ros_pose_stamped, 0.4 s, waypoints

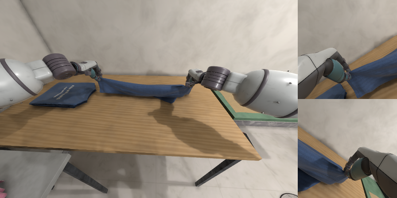R 833 -234 124, 42 -6 -91, 91 3 42, 0, tips 22 59 152, 31 71 155, 6 55 151. L 841 373 157, 42 -1 -91, -91 1 -42, 0, tips 21 -50 154, 29 -70 155, 5 -65 155. Base. Head 3 40. Camera 258 5 474, 77 4 -64, 5 -100 0
right_pose: {position: {x: 0.8335, y: -0.2338, z: 0.1236}, orientation: {x: 0.686, y: 0.695, z: 0.127, w: 0.176}}
right_gripper: {position: 0.0000}
right_thumb: {thumb_x: 0.0219, thumb_y: 0.0586, thumb_z: 0.1518}
right_index: {index_x: 0.0308, index_y: 0.0714, index_z: 0.1553}
right_middle: {middle_x: 0.0062, middle_y: 0.0550, middle_z: 0.1511}
left_pose: {position: {x: 0.8406, y: 0.3728, z: 0.1572}, orientation: {x: -0.687, y: 0.694, z: -0.155, w: 0.149}}
left_gripper: {position: 0.0000}
left_thumb: {thumb_x: 0.0213, thumb_y: -0.0497, thumb_z: 0.1540}
left_index: {index_x: 0.0294, index_y: -0.0697, index_z: 0.1548}
left_middle: {middle_x: 0.0048, middle_y: -0.0645, middle_z: 0.1548}
base: {forward: 0.0000, left: 0.0000, turn_left: 0.000}
head: {pan: 0.054, tilt: 0.697}

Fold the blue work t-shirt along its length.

right_pose: {position: {x: 0.8531, y: -0.2334, z: 0.1195}, orientation: {x: 0.676, y: 0.690, z: 0.157, w: 0.204}}
right_thumb: {thumb_x: 0.0250, thumb_y: 0.0834, thumb_z: 0.1399}
right_index: {index_x: 0.0288, index_y: 0.0509, index_z: 0.1468}
right_middle: {middle_x: 0.0064, middle_y: 0.0513, middle_z: 0.1497}
left_pose: {position: {x: 0.8669, y: 0.3721, z: 0.1377}, orientation: {x: -0.681, y: 0.684, z: -0.188, w: 0.180}}
left_thumb: {thumb_x: 0.0252, thumb_y: -0.0823, thumb_z: 0.1397}
left_index: {index_x: 0.0291, index_y: -0.0495, index_z: 0.1458}
left_middle: {middle_x: 0.0064, middle_y: -0.0534, middle_z: 0.1490}
base: {forward: 0.0001, left: 0.0000, turn_left: 0.000}
head: {pan: 0.053, tilt: 0.695}
